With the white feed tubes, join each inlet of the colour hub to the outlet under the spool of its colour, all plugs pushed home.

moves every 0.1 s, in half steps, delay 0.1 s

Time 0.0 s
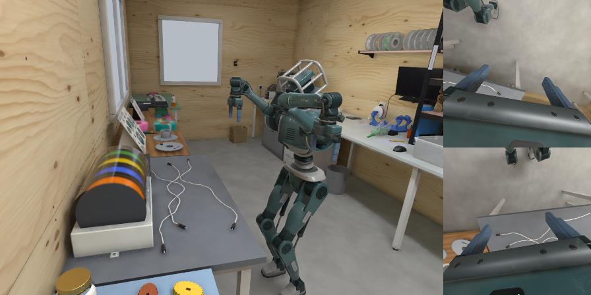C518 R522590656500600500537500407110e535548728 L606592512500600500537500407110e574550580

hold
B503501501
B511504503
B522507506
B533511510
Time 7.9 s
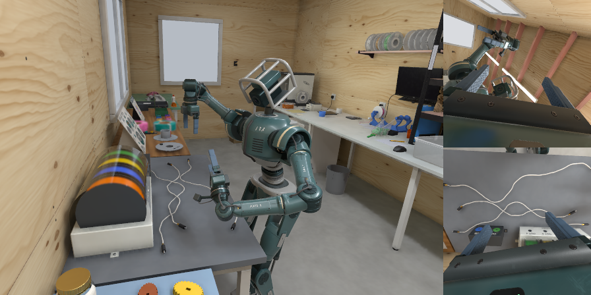C518 R465590582500600500551500414110e466548656 L493599506471442576505420441110e583616469

L475566587420518539500e424462503
L471538581424526539500e416456509
L465526567426526539500e415446513
L462522553428526541500e423436517
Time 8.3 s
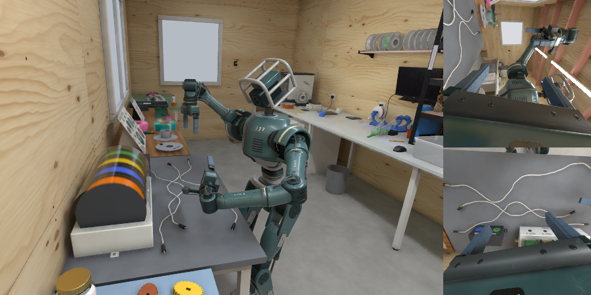C518 R465590582500600500551500414110e466548656 L488615524489487599527404491110e568609470

L459518538428524541500e429434521
L455514524430522539500
L452508512431522537500
L450502500433522537500
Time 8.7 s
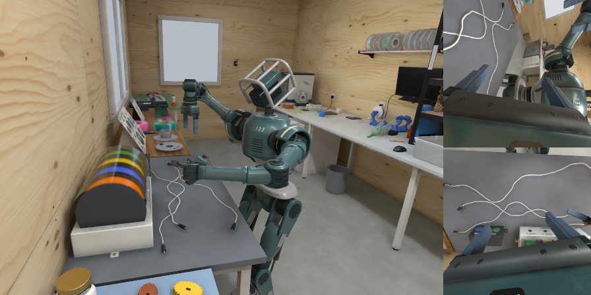C518 R465590582500600500551500414110e466548656 L480619533502532595552419527110e552595474

L446494492435520536500
L445486484437518534500
L447482478439516532500
L451484470441514528500
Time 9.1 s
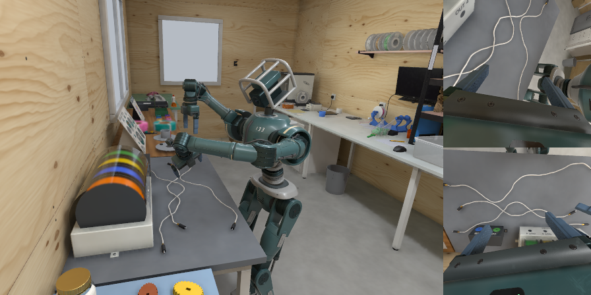C518 R465590582500600500551500414110e466548656 L468618532500578563577460550110e541580482

L458492458441512520500
L468508445442510510500
L483532431446506500500
L497550424452502490500
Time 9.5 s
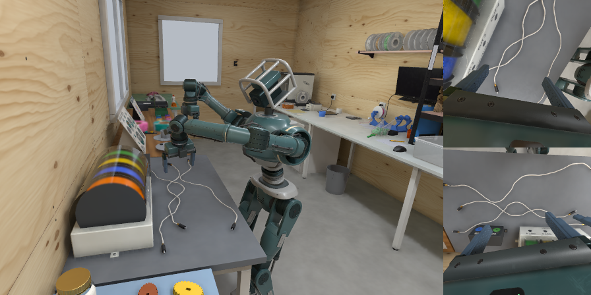C518 R465590583500600500551500414110e466548656 L459616524492597525585494552110e536570490

L509558424459500484500
L517556431465500481500
L520548437471498481500
L520540443475498483500e490506510
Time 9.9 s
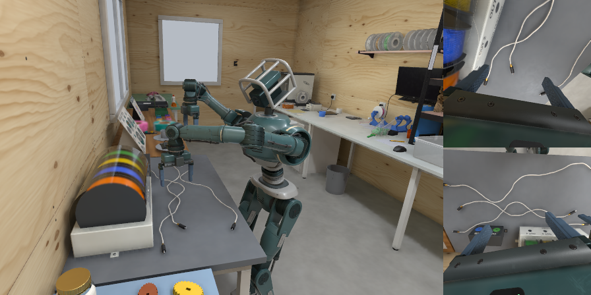C518 R465590582500600500551500414110e466548656 L460628508502600494586501551110e532570494

L520532449477498485500e492502510
L518526457480500487500
L515520465482500489500
L513516470486500491500
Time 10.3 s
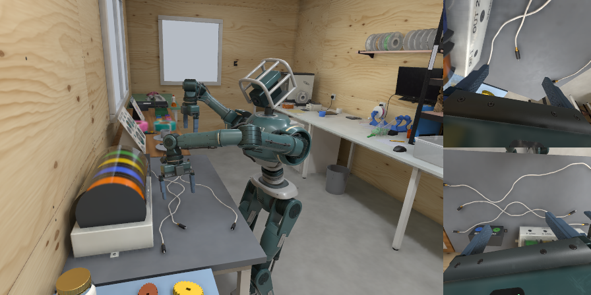C518 R465590582500600500551500414110e466548656 L464635497514596477585500552110e530571496

L511510476490500494500
L507508484492500496500
L504504490494500496500
hold
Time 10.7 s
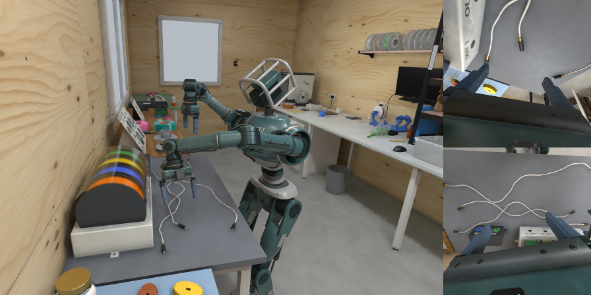C518 R465590582500600500551500414110e466548656 L467638492518593469585500552110e529572496

hold
R485506513500506502460 L500502500500500500460
R469514529498514502460 L500502500500500500460
R446526548498526504460 L500504502500500500460
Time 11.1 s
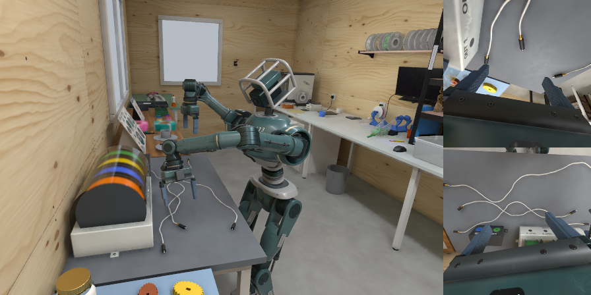C518 R464590583500600500550500413107e466549657 L467638491520593468585500552107e529572496

R430532559498536506460 L500504502500500500460
R421534567498540508460e504530560 L500506500500500500460
R421536569498542508460e508528558 L500508500500500502461
R421536569498542510462 L500512502
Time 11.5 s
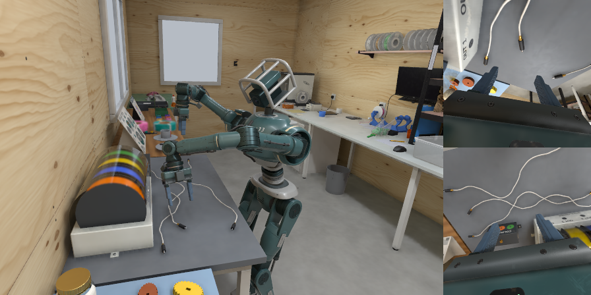C518 R450597595496600499528500404071e466555668 L467639491520593468585500552071e529573496

R421536571500544510500 L500512502
R421536571502544510500 L500514500
R421534571502542508500 L500516500
R421534571502542508500e505522526 L500518500
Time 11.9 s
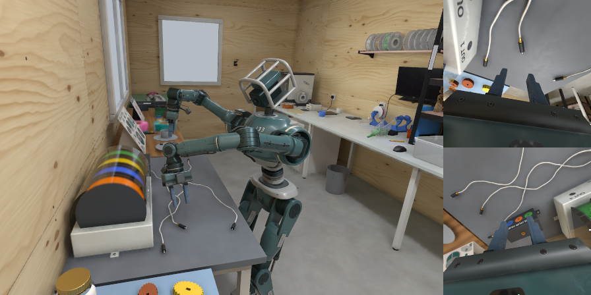C518 R434604610489599500497500400035e467562678 L467642491519593468585501552041e529574496

R421536571502542510500e505518522 L500518502502498500500
R421534569502542510500 L500518502
R421536571504542508500 L500518502
R421536571504542508500 L500518500
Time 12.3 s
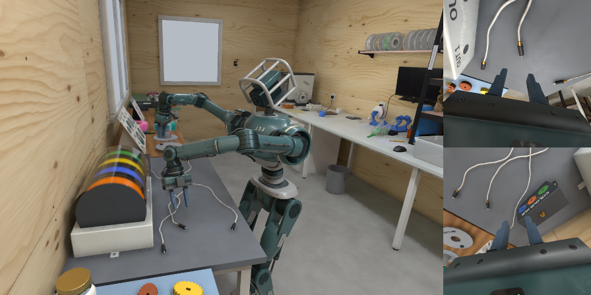C518 R417612625484599506466500406033e467567683 L467646492519593469585500553041e528576496

R423536571504542508500 L500516500
R423534571506542508500 L502514500
R423534571506542508500 L500512502
R423536571506542506500 L500512500
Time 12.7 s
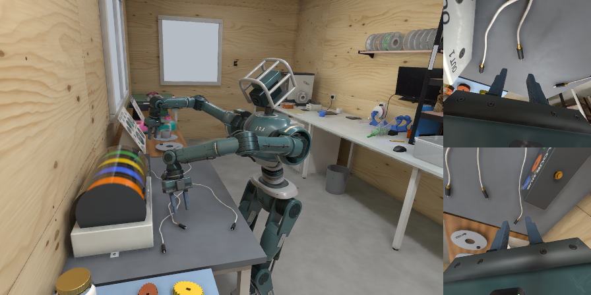C518 R400620640482597514439500421033e466571682 L467649492519593469585500553041e528577496

R423538571506542506500 L500510500
R425542567506542506500 L500510500
R430550563508542506500 L500510500
R440562554508540504500 L500508500
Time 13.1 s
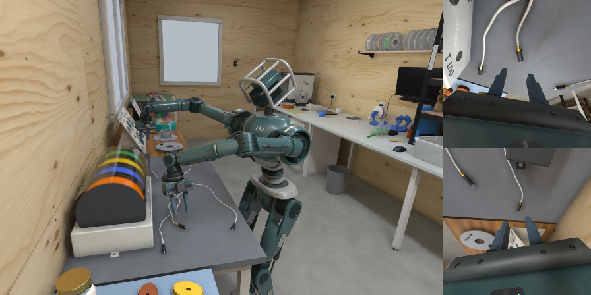C518 R384628656485596524417501444033e460574675 L467651492519593469585500553041e527579496

R450572544506540504500 L500506500
R465580531506536504500 L500504500
R477582519506532502500 L500504500
R488570508504524502500
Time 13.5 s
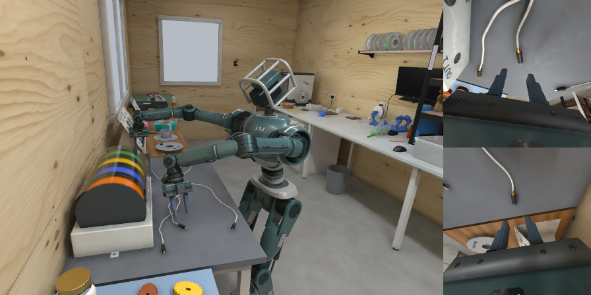C518 R374642667490594533404501471033e453584660 L467653492519593469585500553041e527579496

R496550500502514502500 L500502500
R500526500
hold
R500500498500500500500 L500500500
